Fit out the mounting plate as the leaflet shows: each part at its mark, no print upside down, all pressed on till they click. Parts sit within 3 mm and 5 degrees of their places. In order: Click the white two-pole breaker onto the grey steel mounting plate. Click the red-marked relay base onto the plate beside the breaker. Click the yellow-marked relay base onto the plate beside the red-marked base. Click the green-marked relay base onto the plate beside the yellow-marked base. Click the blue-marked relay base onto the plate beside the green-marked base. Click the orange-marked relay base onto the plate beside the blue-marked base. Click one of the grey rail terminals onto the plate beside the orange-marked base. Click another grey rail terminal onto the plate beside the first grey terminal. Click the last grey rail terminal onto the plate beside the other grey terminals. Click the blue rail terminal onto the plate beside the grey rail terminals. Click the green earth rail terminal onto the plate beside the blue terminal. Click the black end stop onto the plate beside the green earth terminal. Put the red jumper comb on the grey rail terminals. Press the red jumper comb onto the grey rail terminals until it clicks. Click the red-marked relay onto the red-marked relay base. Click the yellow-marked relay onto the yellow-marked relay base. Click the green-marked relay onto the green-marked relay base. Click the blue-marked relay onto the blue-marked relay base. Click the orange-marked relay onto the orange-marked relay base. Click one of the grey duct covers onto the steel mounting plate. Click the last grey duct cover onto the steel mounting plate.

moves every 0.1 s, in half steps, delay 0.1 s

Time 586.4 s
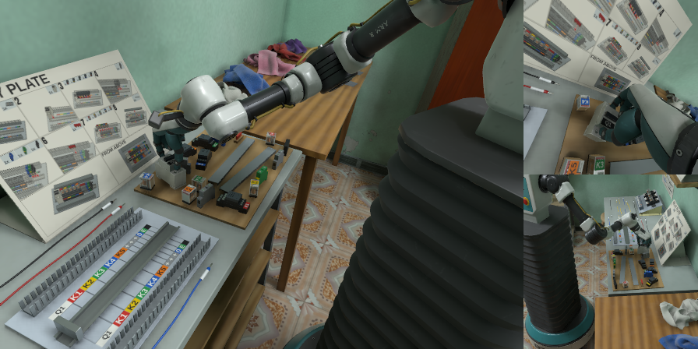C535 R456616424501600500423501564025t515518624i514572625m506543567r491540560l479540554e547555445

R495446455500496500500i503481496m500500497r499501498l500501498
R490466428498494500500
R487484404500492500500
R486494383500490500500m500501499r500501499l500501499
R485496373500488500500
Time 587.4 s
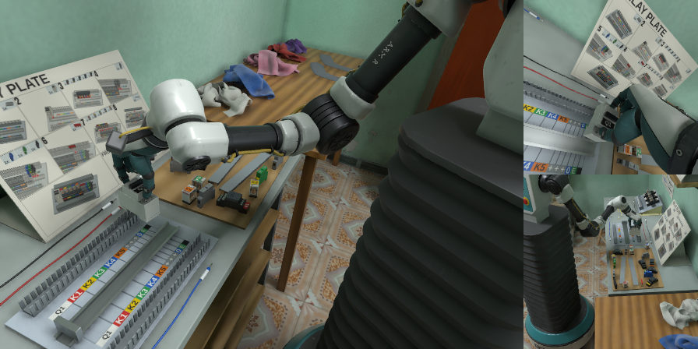C535 R449606378500600500415500552026t515518624i514573625m506544563r490543556l478542551e542573400

R487496376498488502500
R486496378500490502500
R487498376500490502500
R487510386498490502500
R489528402498492500500
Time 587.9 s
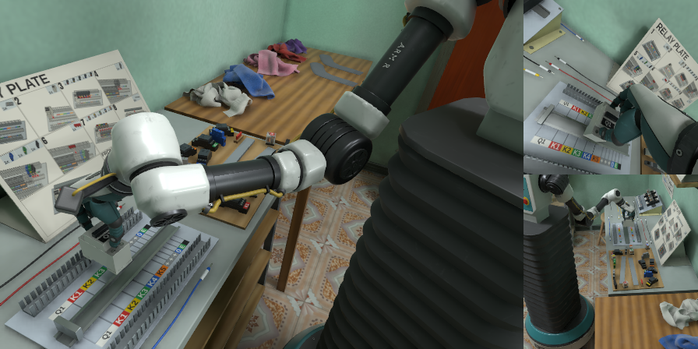C535 R445606346500600500410500544026t515518624i514573625m506544563r490543556l478542551e539568371

R492536429500494500500
R495532453500496502500
R501522476
R503508492
hold
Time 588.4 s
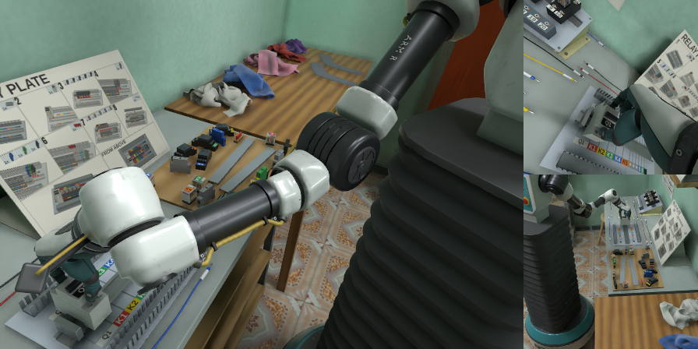C535 R443614329500600499408500539026t515518624i514573625m506544563r490543556l478542551e536562359

hold
hold
hold
hold
R502494502
hold
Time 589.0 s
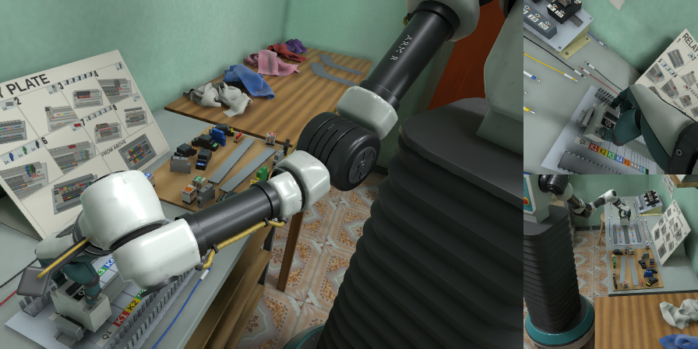C535 R443615329500600499408500539026t515518624i514573625m506544563r490543556l478542551e536562359

hold
hold
R501502490500496500500t501524494i504475493m500501500
R500510484500496502500t501526494i504474492
R502514486
R503514494
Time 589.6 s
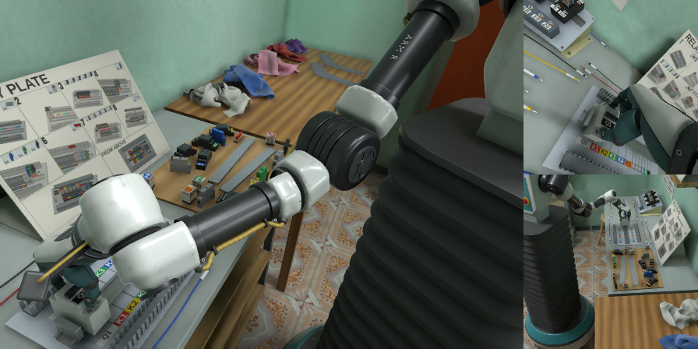C535 R442616328499600499407500538026t515518624i515572625m506545563r490543556l478542551e536561358

R502514498
R504516500
R504520500
R504526500
R506528503500498498500
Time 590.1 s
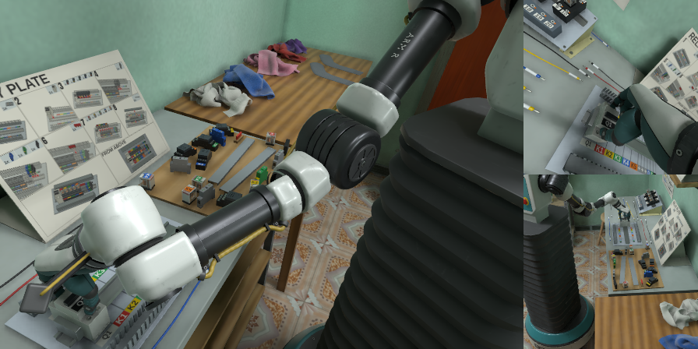C535 R442619327498600499407499538026t514518624i514572625m506545563r490543556l478542551e535560358

hold
hold
R506518501t502520496i503480495
R506510501t501507499i501493499
R506504501t500499500i500501500
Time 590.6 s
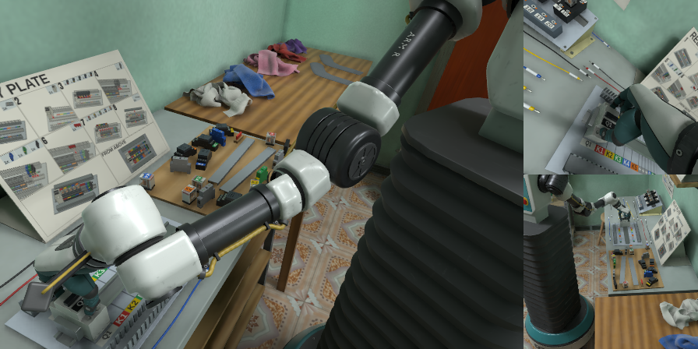C535 R442619327498600498407499537026t514518624i514572625m506545563r490543556l478542551e535560358

R506498499t500497500i500503500
R506486501t500495500i500505500
R508472503t500493500i500509500m500499505r500498504l500498504
R516460516t501496500i501508500m500498507l500499503
R528456532t501499500i501504500m500498508r500498507l501498505
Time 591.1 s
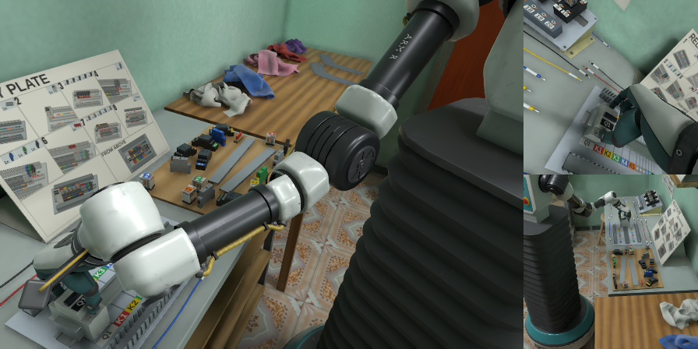C535 R442617327499600499407500537035t514512624i514578625m506545564r490542557l478541552e536561358

R544470558m500500506r500500504l500500503
R555486577500498500500t500501500r500500504l500500503
R567498595502496498500m500500502l500500502
R574498603r500500502
R578498608r500500502l501500501
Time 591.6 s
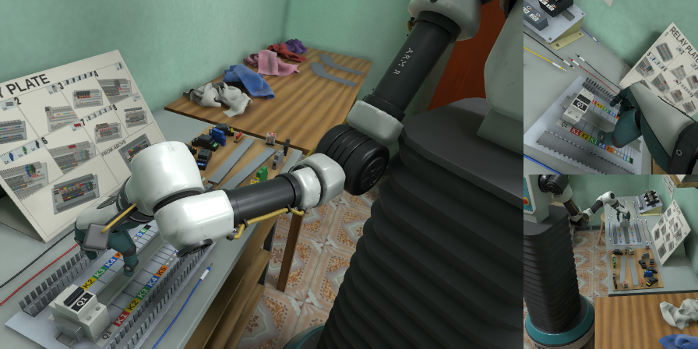C535 R453611343499600499407499536037t515511624i515582625m506544573r490541564l478540557e548573372

R580496608500496500500l501500501
R580496610r500499501
R578498610502496498500l500499501
R576498608
R578498608500498498500
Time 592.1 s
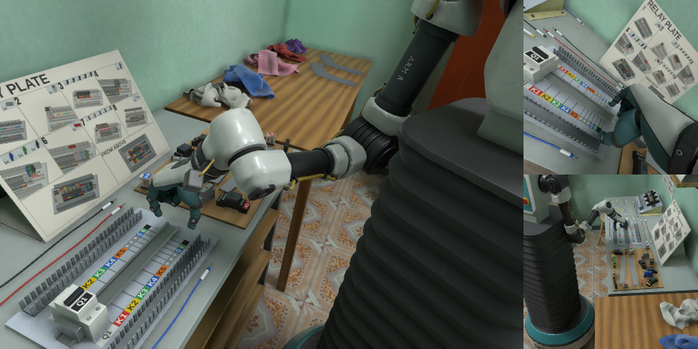C535 R473611371499600499406499533037t515511624i515582625m506543574r490540566l479539559e566579402

R576498608500496498500
R574500605
R568508591
R556518573500498500500
R539526549
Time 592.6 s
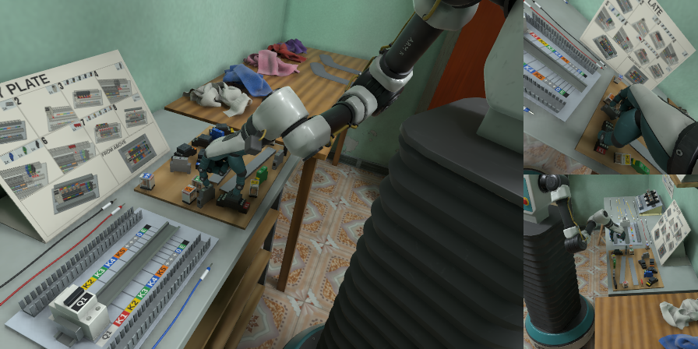C535 R492612398500600499405500531037t515511624i515582625m506543574r490540566l479539559e576563445

R525526531502498498500
R511516513
hold
R500500498500500500500
hold
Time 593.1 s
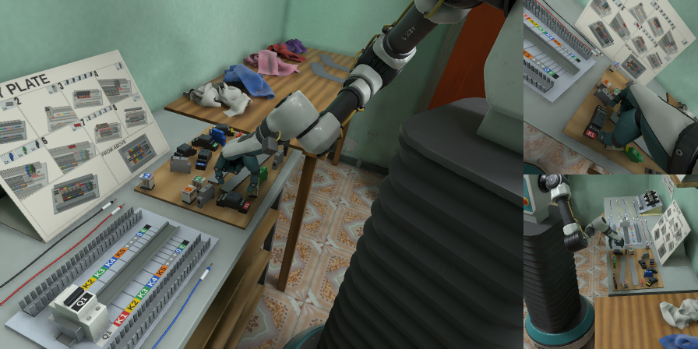C535 R498617406500600500404500530037t515511624i515582625m506543574r490540566l479539559e579553454

R500498498
R498506496t500505500i500495500
R496522496
R495530493502502500500t500501500i500499500
R497526494t500505500i500495500r500500499
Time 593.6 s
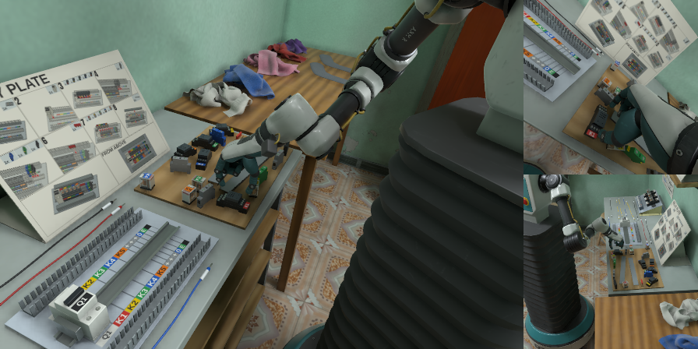C535 R498619406500600500404500530032t515515624i515579625m506543574r490540566l479539559e580555453

R500520496t500502500i500499500r499500500
R500514498t500504500i500495500r500500499
R500506498t500499500i500501500r500500501
hold
hold
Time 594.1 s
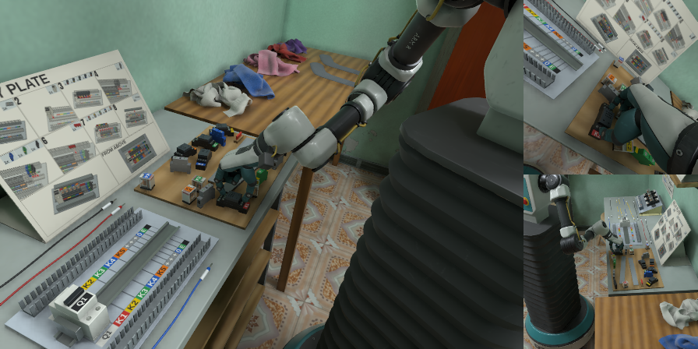C535 R497624406500600500405500530026t515518624i515575625m506543574r490540566l479539559e583560448

hold
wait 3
R496500496
hold
hold
hold
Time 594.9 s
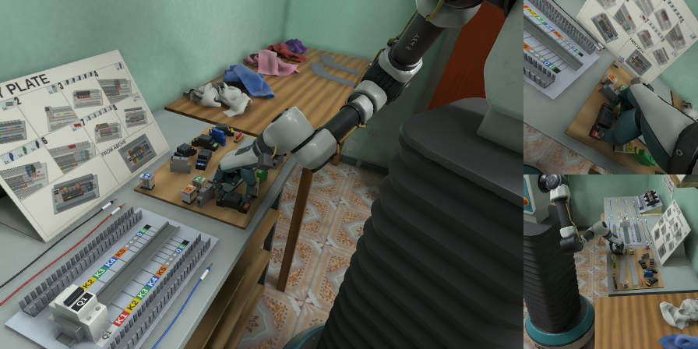C535 R497625406500600500405500530029t515516624i515577625m506543574r490540567l479539559e583560447

Rt500512500i500488500
hold
Rt500511500i501488500
R500498496t500499500i500498500
Rt500505498i501493498r500500499l500500499
Rt501511497i502488496m500500497r500500497l501500497
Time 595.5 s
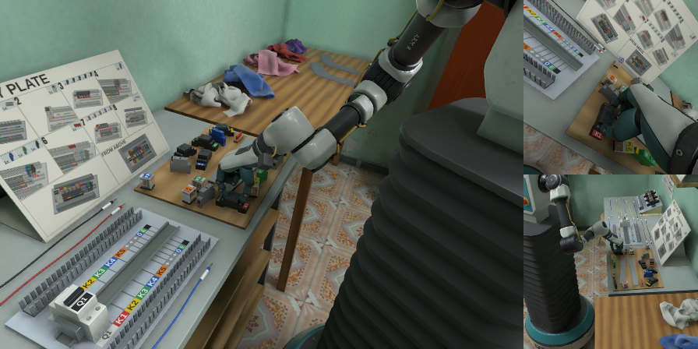C535 R497625406500600500405500530017t515524625i515569626m507543574r490540567l479539559e583560447

Rt501515496i502486496
Rm500500497r500500497l501501497
Rt501515497m500500497r500500497
Rm500500497r500500497l500500498
Rm500500497r500500497l500500498
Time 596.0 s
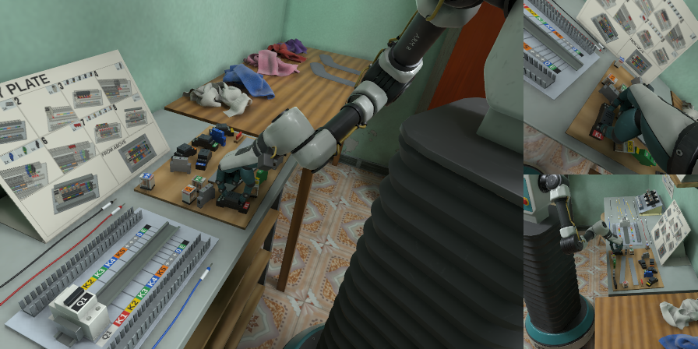C535 R497625405500600500405500530016t515524624i515567625m507543570r490540562l479540556e583560447

hold
Rm500500497r500501497l500501498
R498496498
R498486498t502514496m500500497r500501498l500501498
R498472496
